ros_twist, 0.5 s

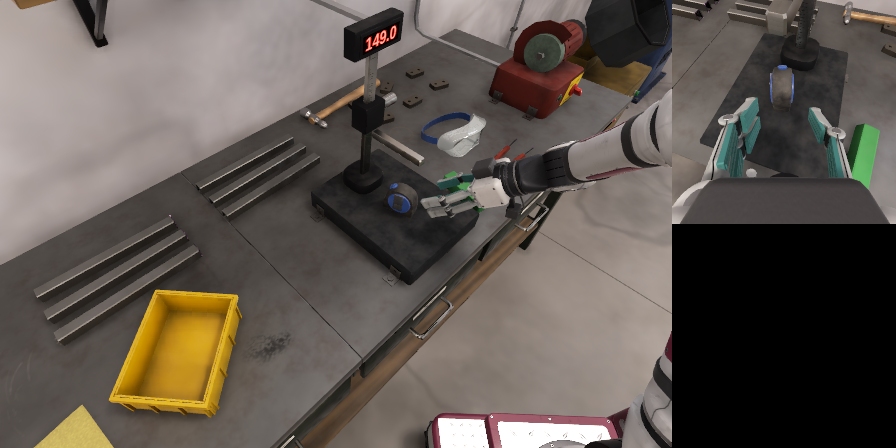R 482 -512 82, 67 -36 -66, -46 -89 2, 64. Camera 669 48 662, 3 -63 -77, -100 -4 -1

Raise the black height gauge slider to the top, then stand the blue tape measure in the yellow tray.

twist: {linear: {x: 0.000, y: 0.008, z: -0.005}, angular: {x: 0.02, y: -0.01, z: -0.03}}
gripper: {position: 0.064}
